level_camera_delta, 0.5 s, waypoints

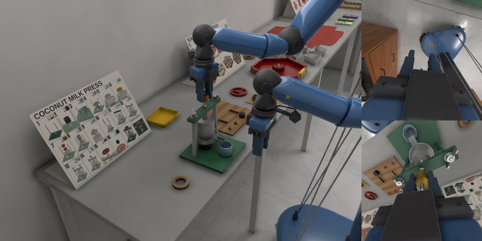R 56 548 1018, 0 100 1, -79 0 -61, 29. L 213 614 788, 0 100 0, 57 0 82, 34. Base. Camera 788, -3 54 84, 100 6 0

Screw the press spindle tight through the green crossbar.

R500505499500500500487 L500500500 B500500500
